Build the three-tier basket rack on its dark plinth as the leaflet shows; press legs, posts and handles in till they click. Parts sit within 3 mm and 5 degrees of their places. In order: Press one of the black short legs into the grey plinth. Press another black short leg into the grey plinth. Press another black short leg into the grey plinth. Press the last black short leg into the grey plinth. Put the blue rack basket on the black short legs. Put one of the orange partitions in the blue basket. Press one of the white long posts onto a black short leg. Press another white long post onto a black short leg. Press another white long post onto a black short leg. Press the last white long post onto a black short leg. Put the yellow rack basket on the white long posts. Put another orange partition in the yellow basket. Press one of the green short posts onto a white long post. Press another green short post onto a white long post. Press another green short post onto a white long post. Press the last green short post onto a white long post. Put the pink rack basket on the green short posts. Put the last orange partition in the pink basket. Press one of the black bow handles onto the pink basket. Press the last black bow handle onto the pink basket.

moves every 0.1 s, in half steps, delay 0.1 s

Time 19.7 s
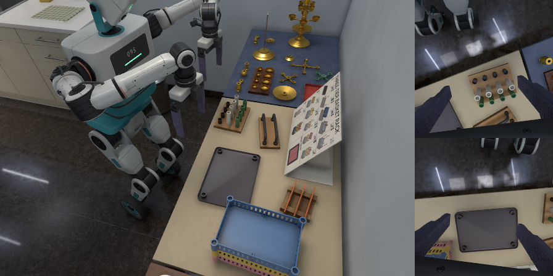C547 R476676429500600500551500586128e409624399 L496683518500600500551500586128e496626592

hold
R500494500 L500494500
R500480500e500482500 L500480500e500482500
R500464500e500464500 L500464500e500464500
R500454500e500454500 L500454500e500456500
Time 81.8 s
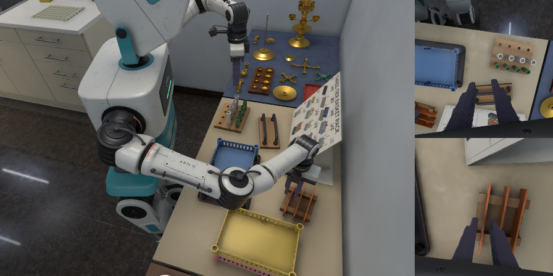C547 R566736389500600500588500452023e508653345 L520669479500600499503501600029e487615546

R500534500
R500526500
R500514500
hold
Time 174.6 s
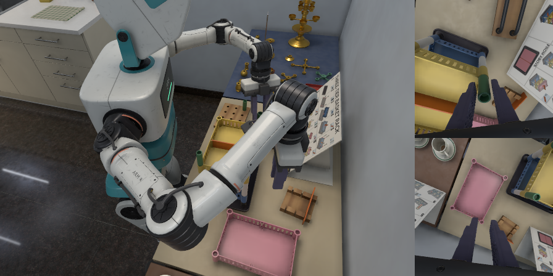C547 R536656351500600500503500600024e481614305 L540689440504598480598500521029e509638522

L500462500
L500454500
L500452502e504470496
L500450506502498500500
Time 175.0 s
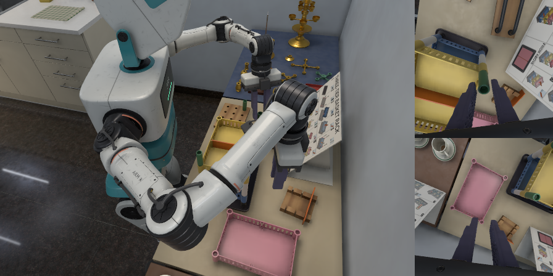C547 R536656351500600500503500600024e481614305 L540683440505598480598500521029e509635522

L500452518
L496478550504496502500
L496510580506494502500
L494538592506494502500
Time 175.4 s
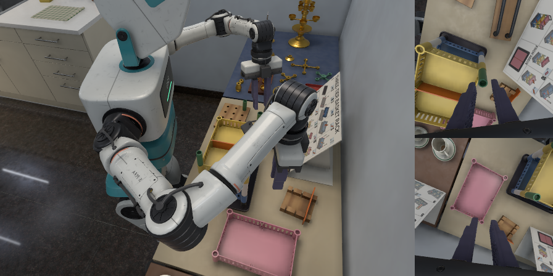C547 R536657350500600500503500600024e481614305 L540674446505598482597500523029e508630524

L494552590506494502500
L494558586508494502500
L494558584508494504500
L494558584506494502500e450514550
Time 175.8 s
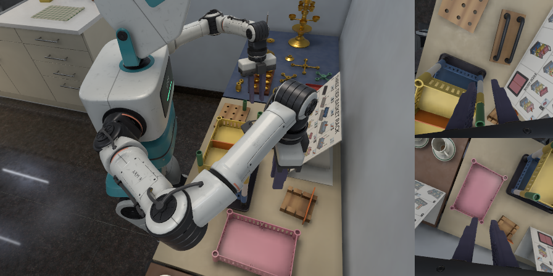C547 R536656351500600500503500600024e481614305 L539684465504599487596500527029e499635537

L494558586506494502500e450510544
L494556586506494502500
L494556586506494502500
L494558586506494502500
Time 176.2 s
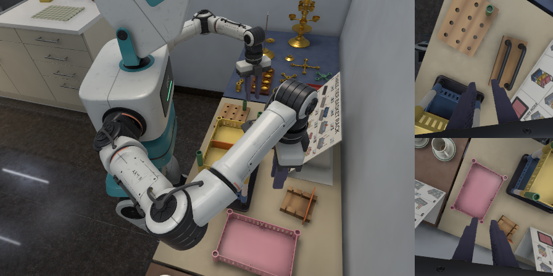C547 R536656351500600500503500600024e481613305 L538696484503600491595500532029e488638547

L496556586506494502500
L494558584506494502500
L494558584506494502500
L494558584506494502500
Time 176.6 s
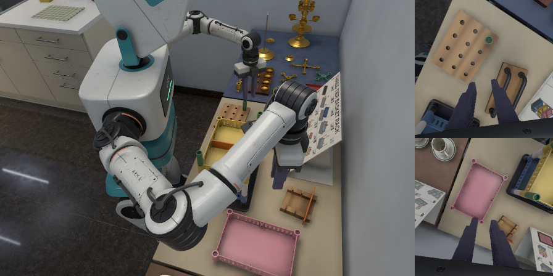C547 R536656351500600500503500600024e481613305 L537709503502600495593500536029e478641554

L494556578506494502500
L494550560506496502500
L496540542504496500500
L500522522
